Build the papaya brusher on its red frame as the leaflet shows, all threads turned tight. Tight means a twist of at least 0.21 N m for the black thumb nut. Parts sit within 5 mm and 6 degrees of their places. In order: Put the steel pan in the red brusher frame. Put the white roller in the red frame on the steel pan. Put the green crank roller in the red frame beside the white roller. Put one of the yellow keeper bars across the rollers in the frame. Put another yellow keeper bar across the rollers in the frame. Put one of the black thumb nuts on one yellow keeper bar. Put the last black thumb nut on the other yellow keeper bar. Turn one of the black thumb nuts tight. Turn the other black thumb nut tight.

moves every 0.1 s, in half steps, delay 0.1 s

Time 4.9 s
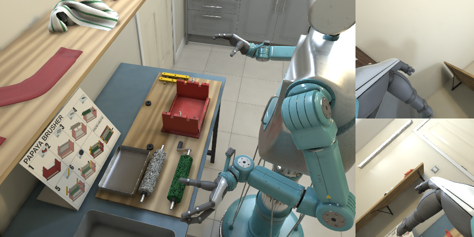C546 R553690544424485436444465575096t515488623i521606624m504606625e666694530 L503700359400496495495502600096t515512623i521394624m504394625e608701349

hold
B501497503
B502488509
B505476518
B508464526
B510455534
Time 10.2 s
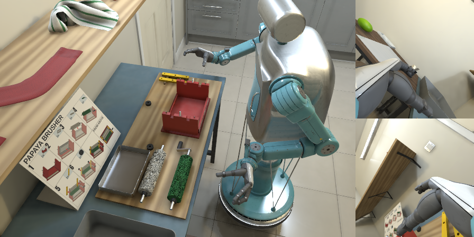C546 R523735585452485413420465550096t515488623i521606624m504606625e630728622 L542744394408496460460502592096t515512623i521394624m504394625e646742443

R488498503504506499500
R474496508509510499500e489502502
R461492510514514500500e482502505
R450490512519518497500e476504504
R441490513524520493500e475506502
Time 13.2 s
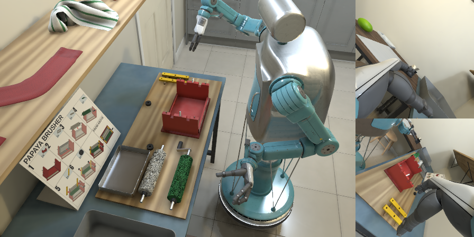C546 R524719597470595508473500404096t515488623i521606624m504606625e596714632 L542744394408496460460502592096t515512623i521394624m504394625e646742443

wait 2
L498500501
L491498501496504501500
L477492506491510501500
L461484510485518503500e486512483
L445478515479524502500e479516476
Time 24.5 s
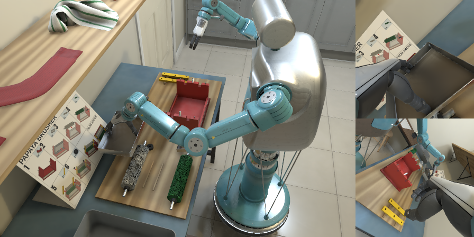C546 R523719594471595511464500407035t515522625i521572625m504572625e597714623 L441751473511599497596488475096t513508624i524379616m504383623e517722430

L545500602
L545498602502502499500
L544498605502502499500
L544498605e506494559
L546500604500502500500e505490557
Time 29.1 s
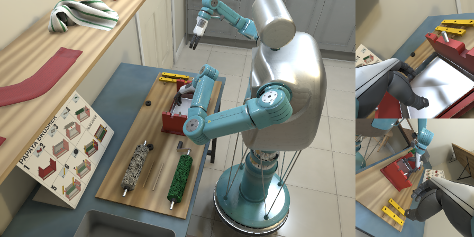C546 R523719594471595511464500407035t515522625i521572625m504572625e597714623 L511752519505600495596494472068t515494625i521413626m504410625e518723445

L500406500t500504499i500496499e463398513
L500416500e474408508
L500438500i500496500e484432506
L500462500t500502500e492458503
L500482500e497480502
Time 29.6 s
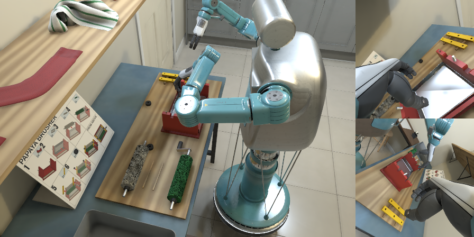C546 R523719594471595511464500407035t515522625i521572625m504572625e597714623 L512731519505600495596494472069t515495624i521411625m504411625e509699447

hold
hold
hold
B498496503
B491485512
B484473523
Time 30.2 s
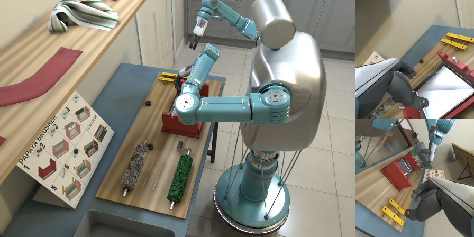C546 R523719594471595511465500406035t515522625i521572625m504572625e597714623 L512730519505600495596494472070t515496624i521411625m504411625e509696447

B481467527
B484471524
B491483514
hold
hold
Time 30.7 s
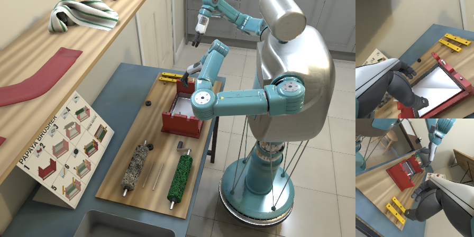C546 R526719600470595509472500404035t515522625i521572625m504572625e597714634 L521730524505600495598494480070t515496624i521411625m504411625e524696452

hold
hold
hold
hold
R499500498 L498500497
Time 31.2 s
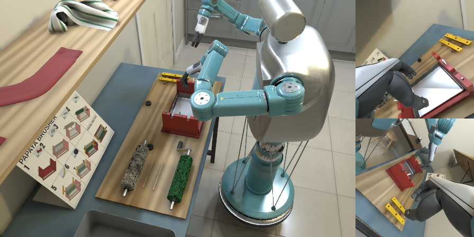C546 R525719599470595509472500404035t515522625i521572625m504572625e597714634 L520730523505600495598494480070t515496624i521411625m504411625e523696452

R496500491 L487502480501500502500e497490473
R492498481 L473506460502500506500e497488449
R493498483 L456508435503502508500
L445512419504502509500
L441514412503500512500
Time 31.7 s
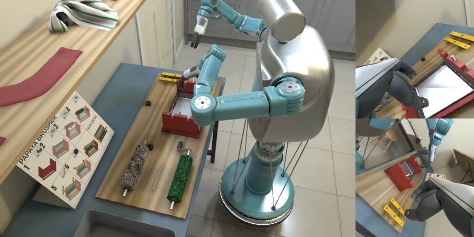C546 R524719597470595509472500404035t515522625i521572625m504572625e595714633 L514731516502600496598497479070t515496624i521411625m504411625e523695441

L438512412503500512500
L437512410502502511500
L439514409502502511500e541500400
L440512410503502512500e546498407
L440512410503500512500e550500416
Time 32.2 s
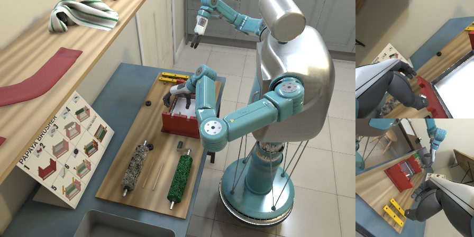C546 R524719596470595509472500404035t515522625i521572625m504572625e595714633 L497734492492600500597508478070t515496624i521411625m504411625e530697414

L438514412503500512500e552502424
L437512410503502512500e554500433
L439514409505502511500e552498441
L439512409505500511500
L438514412503500512500
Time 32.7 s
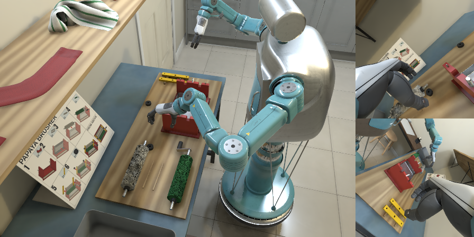C546 R524719597470595509472500404035t515522625i521572625m504572625e595715633 L480738468481598503595519477070t515496624i521411625m504411625e544697394

L438514412503502512500
L441524412503502512500
L444536417503500512500
L450552430502500511500
L459562443503500508500
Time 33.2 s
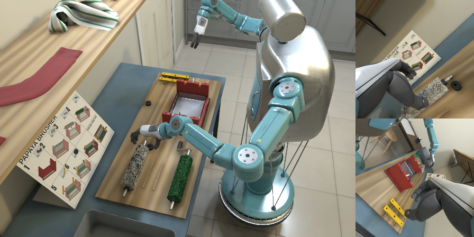C546 R524719596470595509472500404035t515522625i521572625m504572625e595714633 L464744445471595507593530477070t515496624i521411625m504411625e553698386

L474554462
L485536478501500504500
L494518492
hold
hold
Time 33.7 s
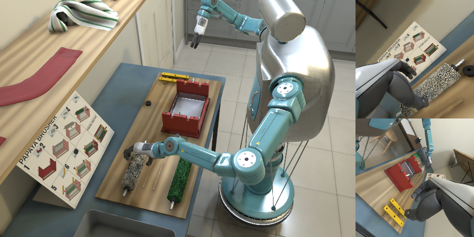C546 R524719597470595509472500404035t515522625i521572625m504572625e595714633 L457755435467594508591534477070t515496624i521411625m504411625e554702386

hold
L494514502
L488530503e485506513
L484538506e482512517
L483540507
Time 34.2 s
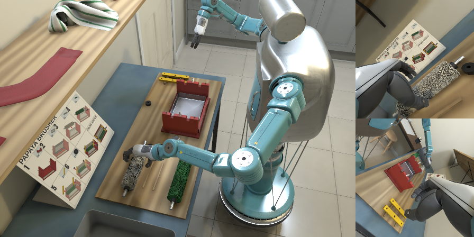C546 R524719597470595509472500404035t515522625i521572625m504572625e595715633 L455759436467594508591534478070t515496624i521411625m504411625e553703388

L486540505
L488534503
L491528501
L493520500
L496510501
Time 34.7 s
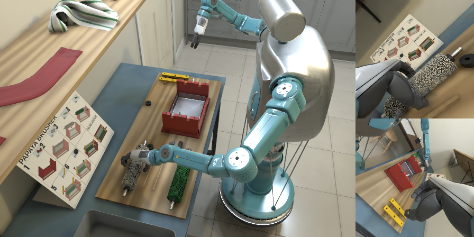C546 R524719597470595509472500404035t515522625i521572625m504572625e595715633 L452768437467594508591534478070t515496624i521411625m504411625e550708392

hold
L500502500
hold
Lt500496500i500503500m500503500
Lt500494500i500505500m500505500
hold
Lt500494500i500505500m500505500
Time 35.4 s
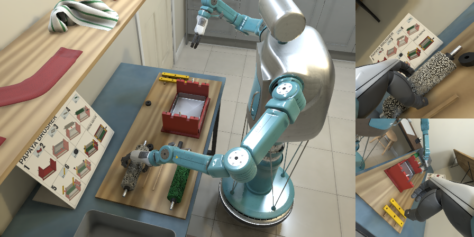C546 R524719597470595509472500404035t515522625i521572625m504572625e595715633 L452769437467594508591534478063t515492624i521414625m504414625e549709393

Lt500495500i500505500m500505500
Lt500496500i500505500m500505500
Lt500501500i500505500m500505500
Li500501500m501500500
Lt501486499i500508499m500504499
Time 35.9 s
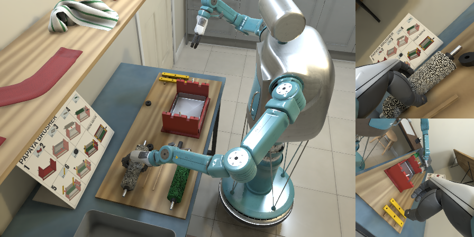C546 R524719597470595509472500404035t515522625i521572625m504572625e595715633 L452769437467594508591534478054t515489624i521420626m504420626e549709393

Lt502470495i499517497m500509498
L500496500t503460489i499525494m500514496
L500474500
L501446502t503461488i499527493m501516496
L504416509
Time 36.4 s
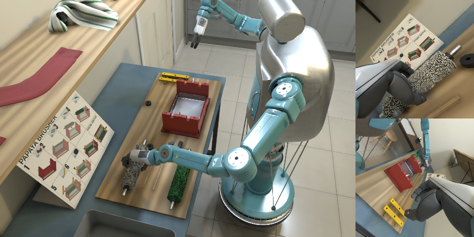C546 R524719596470595509472500404035t515522625i521572625m504572625e595715633 L452766437467594508591534478049t515485624i521421625m504421625e549708392

L510394518502500499500
L515388526501502497500m500515496
L521394534
L530412555e493468500
L540432574499500498500e486476507
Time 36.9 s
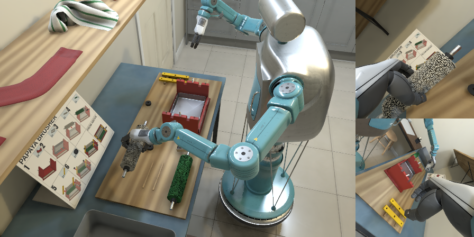C546 R524719596470595509472500404035t515522625i521572625m504572625e595715633 L456740443468594508591533477049t515486624i520422625m503422625e550697388

L550460589499502496500e478490517
L554482594499502496500e473502525
L553492597e467508534
L554496598499502498500e462510540
L554496598499502496500e459510547
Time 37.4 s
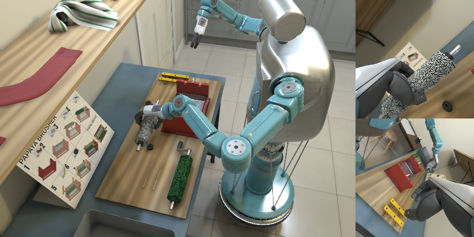C546 R524719596470595509472500404035t515522625i521572625m504572625e595714633 L469733467470595508592531476049t515486624i520422625m503422625e545695393

L554494598499502496500e456508556
L554494598499502496500e454508565
L556496597e455508573
L554494598499502496500e457506580
L554494598e460504587
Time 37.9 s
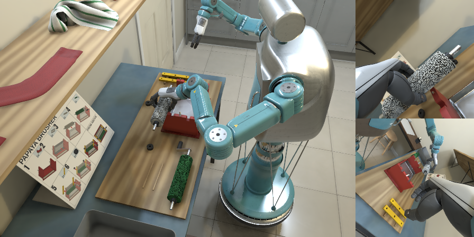C546 R524719597470595509472500404035t515522625i521572625m504572625e595714633 L484732494473596507593528475049t515486624i520422625m503422625e533698409

L554496598498502497500e464504594
L553496597498502497500t502461488m501514497e471504597
L549500587e479506591
L543510575501500497500e488510578
L527520547e496514548
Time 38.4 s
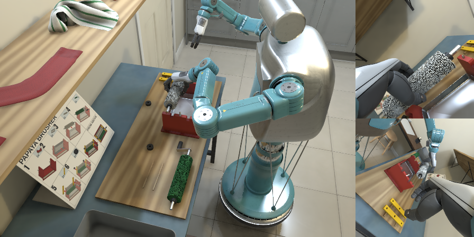C546 R524719597470595509472500404035t515522625i521572625m504572625e595714633 L498732519476597507593525473049t515486624i520422625m504421625e525700434

L512526518e502514518
L504516502
L502506499
hold
hold
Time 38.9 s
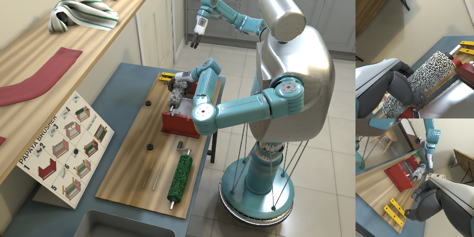C546 R524719597470595509472500404035t515522625i521572625m504572625e595714633 L500737523477597507593524473049t515486624i520422625m504421625e525702440

hold
L500512500
L500528500498500501500
L500534500
L501532502497500499500
L503530501
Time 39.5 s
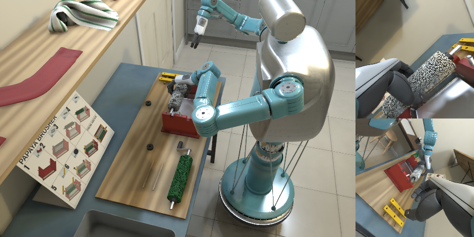C546 R524719597470595509472500404035t515522625i521572625m504572625e595714633 L500742523476597506593524473049t515486624i520422625m504421625e525705440

L503526501
L500522500
L500516500
L500506500
hold
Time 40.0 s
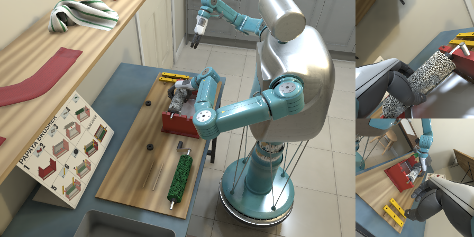C546 R524719597470595509472500404035t515522625i521572625m504572625e595714633 L500749523477597505593524473049t515486624i520422625m504421625e526709440

Lt501461488i501526494
hold
L500500500t501470492i500520496m500511497
L500500500t500489499i499507499m500504499
Lt500501500i498499500m500499500
L500498500i499498500m500498500
Lt500501500i499498500m500498500e496492498
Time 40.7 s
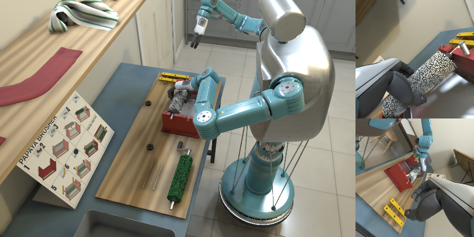C546 R524719597470595509472500404035t515522625i521572625m504572625e595714633 L500750523477597505593524473053t515488624i521421625m504420625e527709440

Lt500501500i500498500m500498500
L502494499t500505500i500494500m500495500
L506476498t501510499i500489500m500490500
L511454495t501508500i501491500m500492500
L514438481t500503500i501497500m500496500
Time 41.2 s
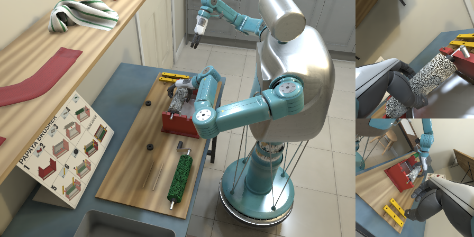C546 R524719597470595509472500404035t515522625i521572625m504572625e595714633 L501746523477597505593524473068t515495624i520412625m504412625e526708440

L514434459e494464466
L509448431e501468434
L503470408t500499500e515482403
L502490395e529490389
L501498391501500497500e543490384
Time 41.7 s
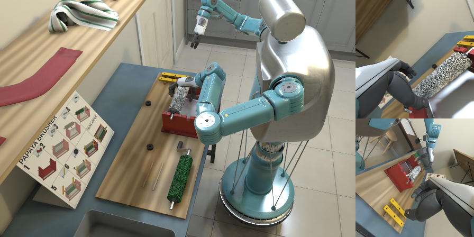C546 R524719597470595509472500404035t515522625i521572625m504572625e595714633 L503733506477597506593524473071t515496624i521411625m504410625e526701427

L503500390e554488384
L503500390e565484386
L501500391499500498500e578478390
L501500391
L501500391
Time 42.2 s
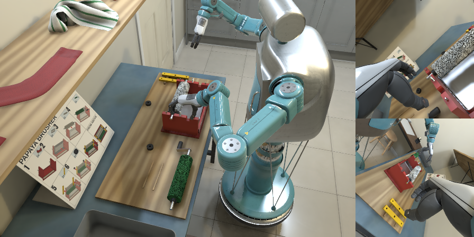C546 R524718597470595509472500404035t515522625i521572625m504572625e595715633 L504733477478597506593523473071t515496624i521411625m504410625e542697396

L500500389499500498500
L500500389
L503500390
L503502390501498497500
L501508391
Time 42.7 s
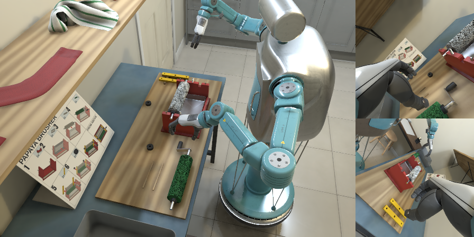C546 R524719597470595509472500404035t515522625i521572625m504572625e595715633 L505733447479598506594522472071t515496624i521411625m504410625e571689375

L501530401
L500554413
L498574436
L497582456
L497568478
